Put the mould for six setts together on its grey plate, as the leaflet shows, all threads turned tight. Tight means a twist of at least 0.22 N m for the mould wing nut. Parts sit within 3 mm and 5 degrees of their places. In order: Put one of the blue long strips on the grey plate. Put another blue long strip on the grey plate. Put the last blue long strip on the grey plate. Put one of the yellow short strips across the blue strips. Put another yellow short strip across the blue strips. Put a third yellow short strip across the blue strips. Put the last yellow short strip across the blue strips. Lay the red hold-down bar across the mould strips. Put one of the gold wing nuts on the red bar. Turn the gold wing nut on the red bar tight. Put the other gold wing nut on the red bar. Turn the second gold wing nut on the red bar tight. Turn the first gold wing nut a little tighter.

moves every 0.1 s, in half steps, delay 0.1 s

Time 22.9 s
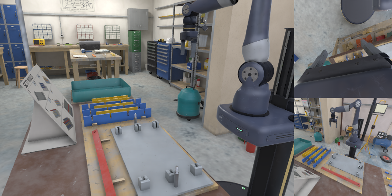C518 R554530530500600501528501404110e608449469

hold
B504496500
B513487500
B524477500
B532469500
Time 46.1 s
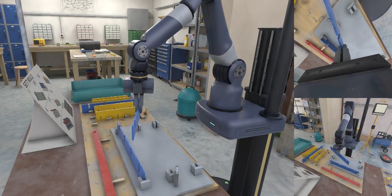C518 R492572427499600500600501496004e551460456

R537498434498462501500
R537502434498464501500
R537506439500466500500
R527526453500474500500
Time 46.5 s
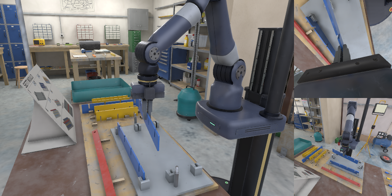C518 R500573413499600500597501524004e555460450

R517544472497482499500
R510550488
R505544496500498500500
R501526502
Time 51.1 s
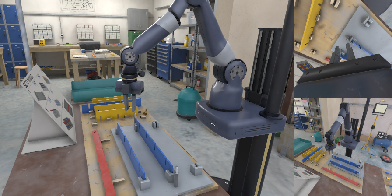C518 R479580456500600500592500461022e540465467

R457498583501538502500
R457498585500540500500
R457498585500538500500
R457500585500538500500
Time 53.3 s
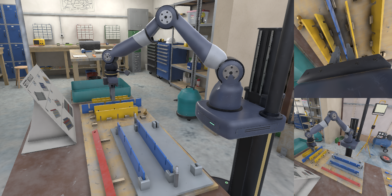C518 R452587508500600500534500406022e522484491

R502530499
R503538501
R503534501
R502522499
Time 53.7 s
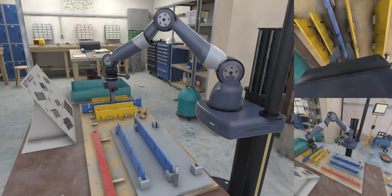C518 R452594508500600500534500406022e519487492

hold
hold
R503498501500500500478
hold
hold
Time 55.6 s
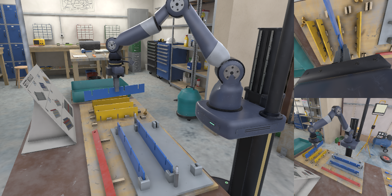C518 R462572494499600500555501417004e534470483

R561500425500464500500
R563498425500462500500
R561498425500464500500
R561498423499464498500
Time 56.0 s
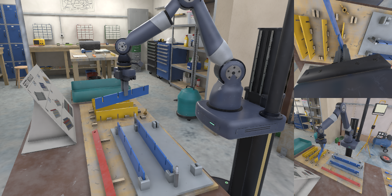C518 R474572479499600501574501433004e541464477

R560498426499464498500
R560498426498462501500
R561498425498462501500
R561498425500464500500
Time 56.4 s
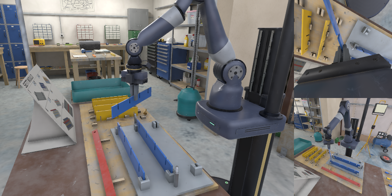C518 R488572460499600500591501459004e552458469

R560498426500464500500
R561498423499462498500
R561498425499462498500
R560498426500464500500
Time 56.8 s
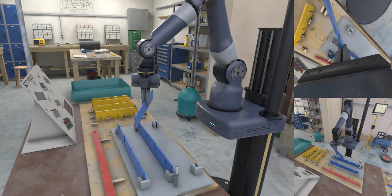C518 R499572446499600501598501482004e557456464

R560500426498464501500
R561500423497462499500
R561500423499462498500
R560500426500464500500
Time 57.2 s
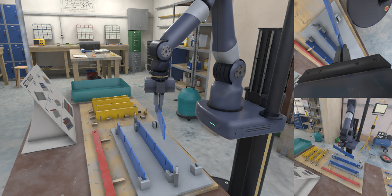C518 R512573429499600500599501511004e564454459

R555506432498466501500
R542526448498474501500
R528546466499482498500
R511550485
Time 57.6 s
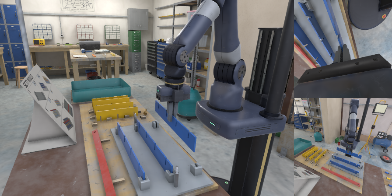C518 R523578415499600500594501534004e565455451

R502544495
R500526500
R501508502
hold
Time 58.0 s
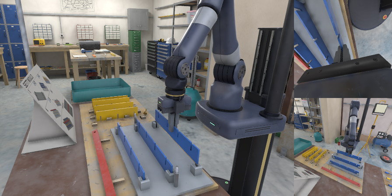C518 R523585414499600500594501535004e561458447

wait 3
R499498503
R500500504
R500500504
hold
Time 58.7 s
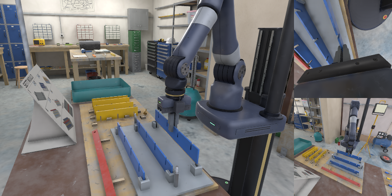C518 R523585414499600500594501534004e561458447

hold
R501498502497500499500
R501500502495498498500
R499504503
R499510503
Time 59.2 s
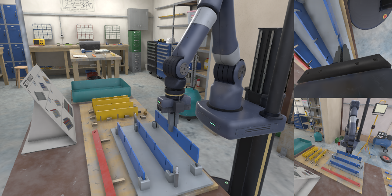C518 R523585414500600498594501535004e561458448

R501514502
R501516504
R501520502500500500500
R500522500503500501500
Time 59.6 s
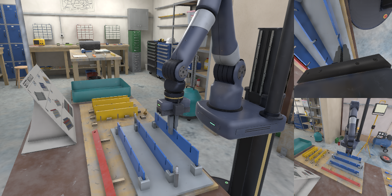C518 R523589415500600497594500535004e558460446

R502524499
R502522499503500501500
R501512502
hold
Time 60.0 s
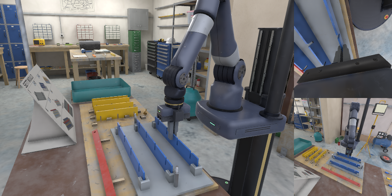C518 R523594414500600500594500535004e555462442

hold
R501498502
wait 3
R501500502500500500518
hold
hold
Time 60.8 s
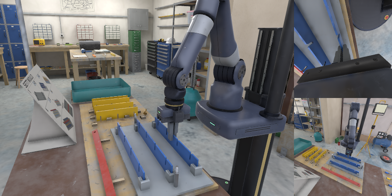C518 R523594414500600500594500535008e555462442

hold
R501498502
hold
hold
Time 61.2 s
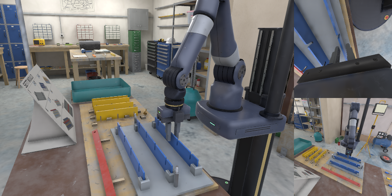C518 R523594414500600500594500535022e555462442

hold
hold
R501478502
R498454505500502500500
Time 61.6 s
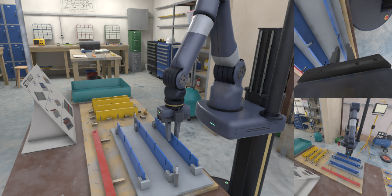C518 R523593414500600500594500535022e557461443

R487436518500510500500
R475436531500520500500
R463458544500530500500
R454484554500536500500
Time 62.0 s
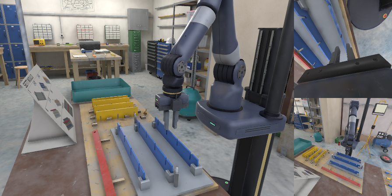C518 R520582418500600500596500528022e562457450

R451498557500540500500
R454500558500538500500
R454500558501538502500
R453500556503538501500
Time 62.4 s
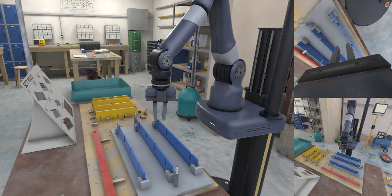C518 R510580430500600499600500500022e558457456

R453500556502538499500
R453498556500538500500
R453498556501538502500
R455500556501536502500
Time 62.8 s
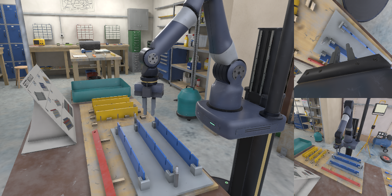C518 R499580444500600500595500467022e552459462

R454500554500536500500
R451498557500538500500
R453500556501538502500
R453500556501538502500
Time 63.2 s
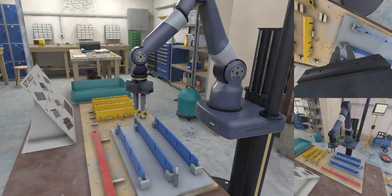C518 R490580454500600500584500446022e547461465

R455500556500538500500
R455498556500538500500
R453498556500538500500
R453500556501538502500
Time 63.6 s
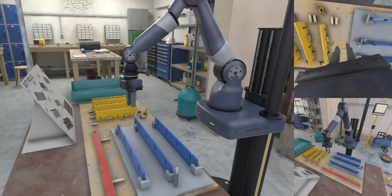C518 R479580467500600500564500424022e541464471

R453508556503538501500
R458516552502534499500
R469530537500526500500
R483538522501514502500
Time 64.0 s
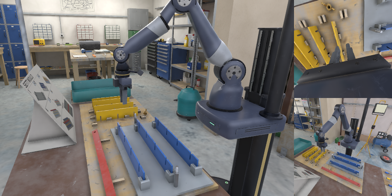C518 R469582479500600500541500409022e534469476

R495526508501506502500
hold
hold
hold
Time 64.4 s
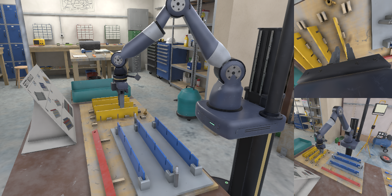C518 R467587482500600500534501406022e530473478

hold
hold
hold
R502498499
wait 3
R502514499
R502530499
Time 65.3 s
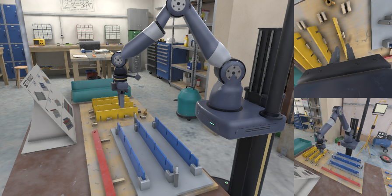C518 R467587481499600501535501406022e531472478

R502536499
R501530502
R501518502
hold
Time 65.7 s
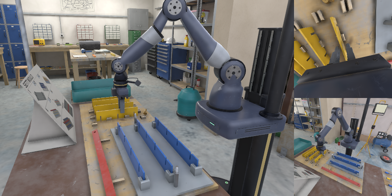C518 R467595481500600501535501406022e527476478

hold
R502498499500500500478
hold
hold
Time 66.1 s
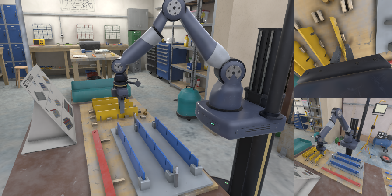C518 R467595481500600501535501406009e527476478

hold
hold
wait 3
R503478501
R503452501
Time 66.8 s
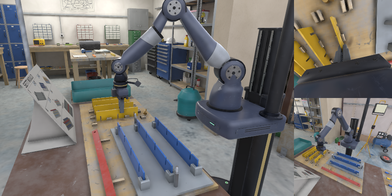C518 R467593481500600501535501406004e527475478

R502422499
R504408494
R518414469
R533436440
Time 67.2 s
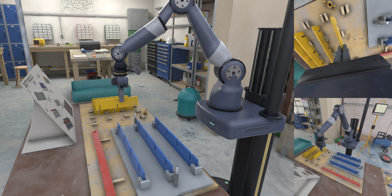C518 R469576478499600501534501406004e537467476

R543468422
R547488411
R552498405
R552500405
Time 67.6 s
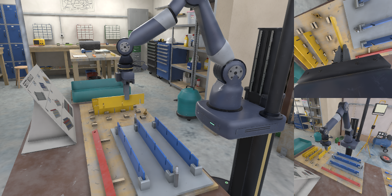C518 R477571462499600501534501406004e543463470

R552500405
R551498404
R552498405
R551498408
